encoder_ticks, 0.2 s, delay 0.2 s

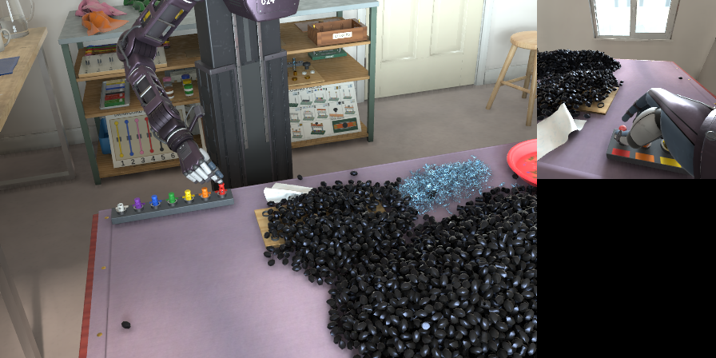R joints -44 29 15 108 76 -18 3, 291 -298 68, 37 54 -75, 87 -48 8, 9, tips 13 24 104, 13 55 105, 5 37 62, -8 34 55, -18 33 50. Torso joints 724. Base. Camera 1402 -781 733, -76 42 -49, 52 85 -7
1548,2383,2222,3273,2913,1843,2080,9,13,24,104,13,55,105,5,37,62,-8,34,55,-18,33,50,724,0,0,2048

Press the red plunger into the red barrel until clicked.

1572,2326,2269,3367,2577,1666,2223,9,13,24,105,13,55,105,5,37,62,-8,34,54,-18,33,49,723,0,0,2048
